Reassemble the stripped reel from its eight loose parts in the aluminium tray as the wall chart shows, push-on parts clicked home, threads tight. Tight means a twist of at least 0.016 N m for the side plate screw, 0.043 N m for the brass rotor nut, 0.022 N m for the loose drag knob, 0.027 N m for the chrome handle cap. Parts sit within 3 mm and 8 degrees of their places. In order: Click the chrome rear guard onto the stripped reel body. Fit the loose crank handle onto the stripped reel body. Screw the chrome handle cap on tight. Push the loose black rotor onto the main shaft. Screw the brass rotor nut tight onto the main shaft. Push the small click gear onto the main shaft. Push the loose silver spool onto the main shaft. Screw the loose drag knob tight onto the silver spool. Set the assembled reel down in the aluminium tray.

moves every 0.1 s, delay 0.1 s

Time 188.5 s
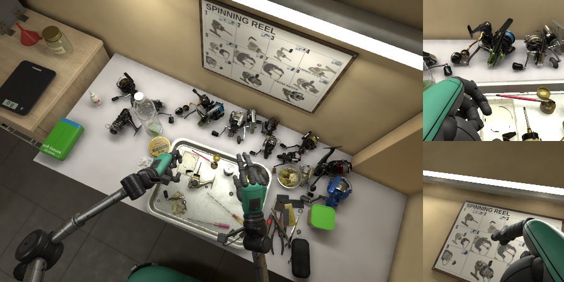C569 R527701305480538590512410541096t515491624i524601626m506603625r490540566l479539560e550726173 L476738314553585497494500400019t516477606i517430607m506457575r490460566l479461559e378714246

R498509501485500494500 L500506500
R498508501486500494500 L501506500
R498509501486500494500 L500506500
R497508501486498494500 L500506500
R496508499485496493500 L499506500
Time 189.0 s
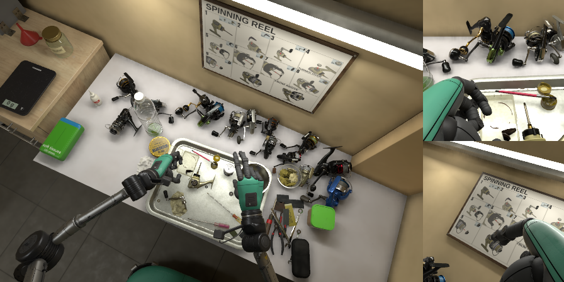C569 R526706306485561578504421562096t515491624i524601626m506603625r490540566l479539560e564710177 L476742314553585497494500400019t516477606i517430607m506457575r490460566l479461559e378715245

R496508497485494493500 L500505500
R495509496485493492500
R495508497486493492500
R495508497486493493500
R495508497486493493500
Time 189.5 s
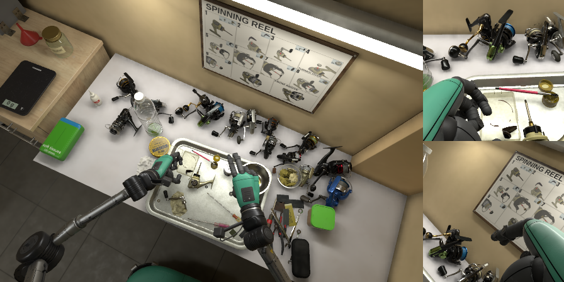C569 R524710304487579559488439579096t515491624i524601626m506603625r490540566l479539560e572692182 L476743314553585497494500400019t516477606i517430607m506457575r490460566l479461559e378715245

R495507495486491492500
R494506494487488492500e503470511
R495506493487487493500
R494506493487487493500
R494507493487488493500
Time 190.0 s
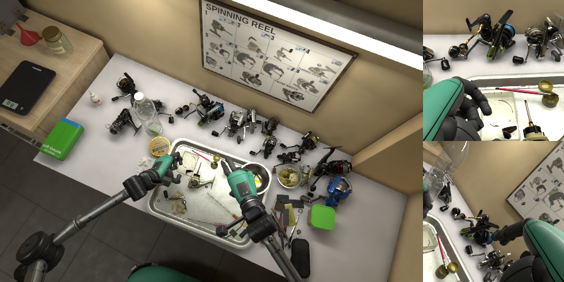C569 R521715301489592537467461586096t515491624i524601626m506603625r490540566l479539560e573679188 L476743314553585497494500400019t516477606i517430607m506457575r490460566l479461559e378715245

R494506493488487493500
R495504493489487494500
R496503492491487494500
R496502492492487495500
R496502492492487495500
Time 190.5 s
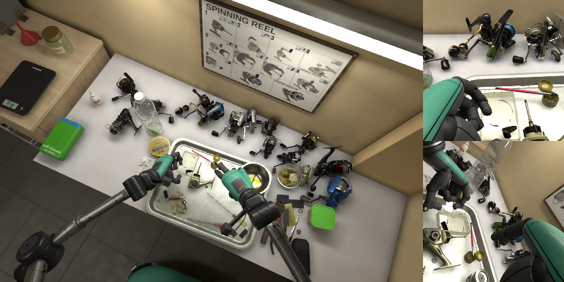C569 R519718296494598518445482581096t515491624i524601626m506603625r490540566l479539560e570677193 L476743314553585497494500400019t516477606i517430607m506457575r490460566l479461559e378715245

R496502493492486496500
R497503493492486495500
R496503492491487495500
R497502493493489496500
R498501496496494498500
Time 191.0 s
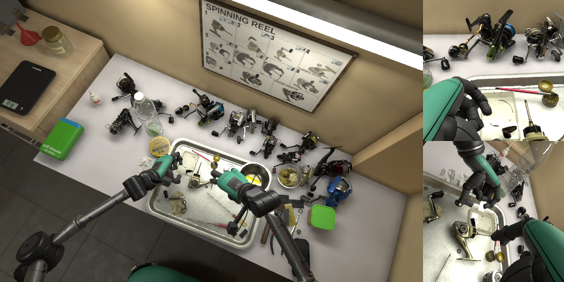C569 R517719292499600502426498567096t515491624i524601626m506603625r490540566l479539560e567676199 L476743314553585497494500400019t516477606i517430607m506457575r490460566l479461559e378715245

hold
hold
L504504500
L508509500
L511512500
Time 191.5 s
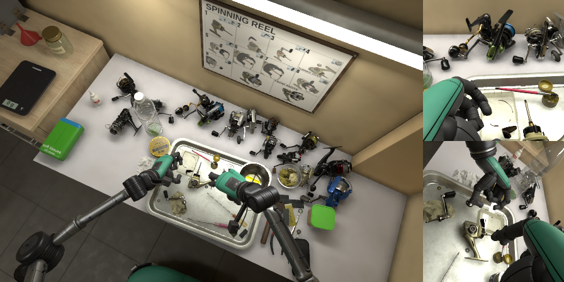C569 R516719291500600500424500565096t515491624i524601626m506603625r490540566l479539560e566676200 L477744314553585497494500400019t516477606i517430607m506457575r490460566l479461559e380715245

L511511500500501500500
L507509500
L502508500
L500508500
L500507499
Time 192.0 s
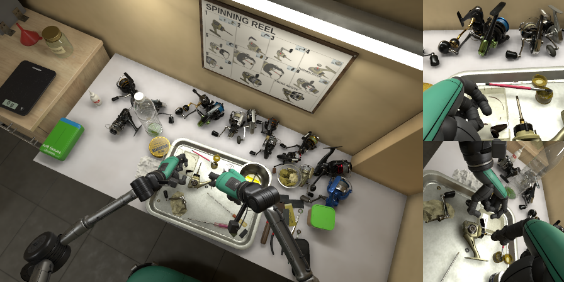C569 R517719291500600500424500565096t515491624i524601626m506603625r490540566l479539560e566676200 L481750314553585496493500400019t516477606i517430607m506457575r490460566l479461559e383717245

hold
hold
hold
hold
L500500500
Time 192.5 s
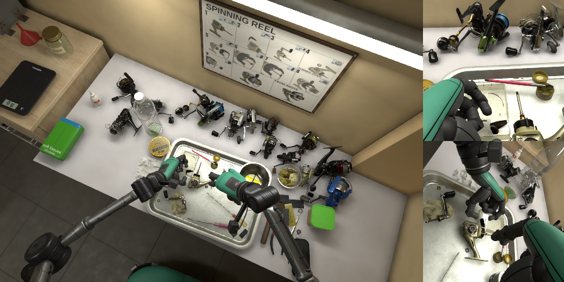C569 R517719291500600500424500565096t515491624i524601626m506603625r490540566l479539560e566676200 L481751314553585496493500400019t516477606i517430607m506457575r490460566l479461559e383717244

L500500501t501499500
L500500502t501497499i500503499m500500498r500500499l500500499
L500499503t501498500i500502500m500500499r500500501l500501500
L500499503t500497500
L500500503i500501500r501500500
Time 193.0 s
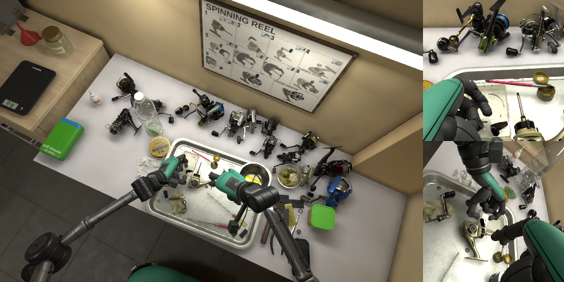C569 R517719291500600500424500565096t515491624i524601626m506603625r490540566l479539560e566676200 L481751315553585496493500400016t517475606i517432607m506457573r490460566l479461559e383717245

L500500503t500499500i500501500m500500501r501500500
L500500502t500497500i500504501r500500499
Lt500497500i500504501r499500500l500499500
Lt500499500i500501500
L500499500t501497499i501503498m500500497r500500498l500499498
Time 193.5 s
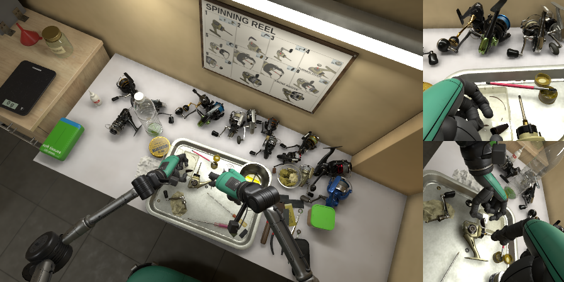C569 R517719291500600500424500565096t515491624i524601626m506603625r490540566l479539560e566676200 L481751316553585496493500400010t517471606i517435608m506457574r490460566l479461559e384717245

L500499501t500498500i500503500m499500500r500500501l501500500
Lt500497500m500500501r500500501
Lt500499500i500501500m500500501r500500501l500500501
L500500500i500501500m500500501
Li500502500
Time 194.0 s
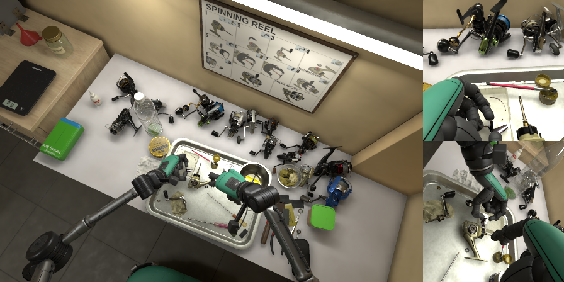C569 R517719291500600500424500565096t515491624i524601626m506603625r490540566l479539560e566676200 L481751316553585496493500400006t517468606i518438607m506457574r490460566l479461559e384717245

Lt501498499i501504499m500500498r500500498l500500499
Lt500499500i500501499m500499500r500499500l501500500
Lt500500501i500499500r500500501
Lr500500501
Lm500500501
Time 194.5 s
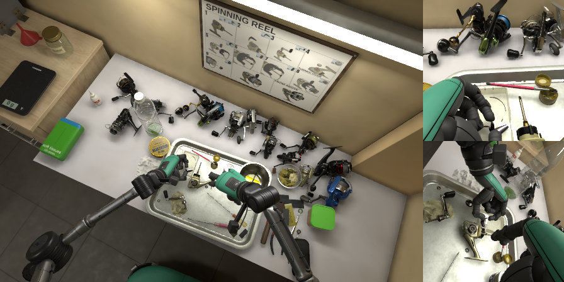C569 R517719291500600500424500565096t515491624i524601626m506603625r490540566l479539560e566676200 L481751316553585496493500400005t518468606i518439607m506456574r490460566l479461559e384717245

hold
hold
L499501501
hold
L498502501
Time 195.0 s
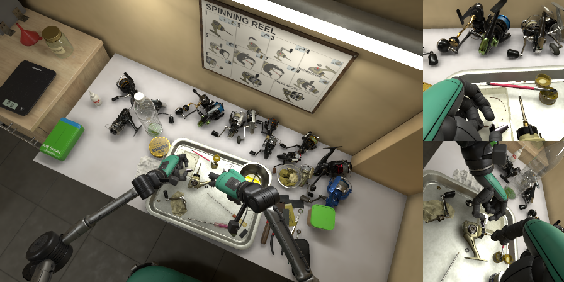C569 R517719291500600500424500565096t515491624i524601626m506603625r490540566l479539560e566676200 L481751317553585496493500400006t518468607i518438608m506456574r490460566l479461559e384717245

L498502500
hold
L499500500
hold
hold
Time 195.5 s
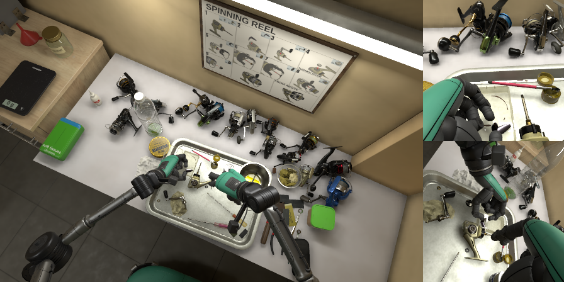C569 R517719291500600500424500565096t515491624i524601626m506603625r490540566l479539560e566676200 L480752317553585496493500400006t518468607i518438608m506456574r490460566l479461559e383717245

hold
Lt500495500i500505500
hold
hold
Li501505500
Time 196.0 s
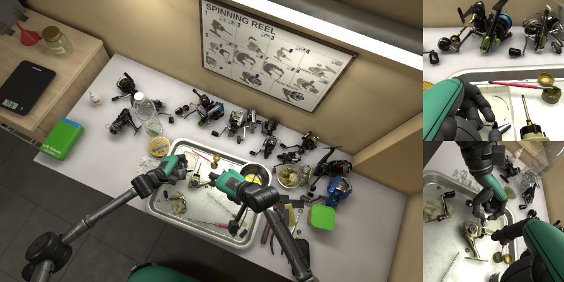C569 R517719291500600500424500565096t515491624i524601626m506603625r490540566l479539560e566676200 L480752317553585496493500400000t518464607i518442608m506456574r490460566l479461559e383717245

Li501505500
Lt500499500i501505500
Lt500498500i500504500
Lt500496500
Lt500496500
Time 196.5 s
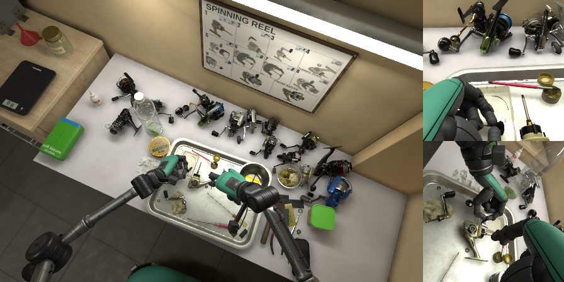C569 R517719291500600500424500565096t515491624i524601626m506603625r490540566l479539560e566676200 L480752317553585496493500400000t518462607i519448608m506456574r490460566l479461559e383717245

Lt500495499
Lt500498498i501503498m500500499r500500499
Lt500496497i501506497m500500497r500500497l500500498
Lt501496497l500500497
Li501505497m500500497r500500497
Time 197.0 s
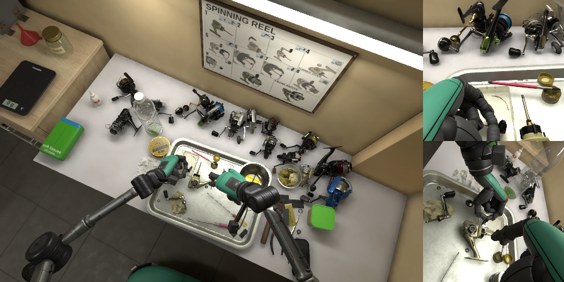C569 R517719291500600500424500565096t515491624i524601626m506603625r490540566l479539560e566676200 L480752317553585496493500400000t517460606i519449608m506456572r490460564l479461558e383717245

Lm500500497r500500497l501500498
Lm500500497r500500497l501499498
Lm500500497r500500497l501499498
Lm500500497r500500497l500500498
Lm500500497l500500498
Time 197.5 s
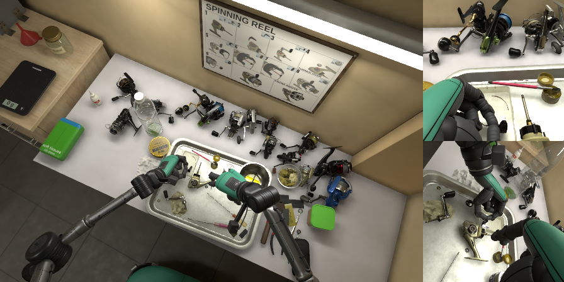C569 R517719291500600500424500565096t515491624i524601626m506603625r490540566l479539560e566676200 L480752317553585496493500400000t518460606i520450608m506456568r490460560l479460554e383717245

Lm500500497r500499497l500500498
Lt500497498i500502498m500500497l500499498
Lt500498499i500501499m500499499r499498499l500499499
Lt500499499m500500501r499499501l500500501
Lm500500503r500500502l500500502
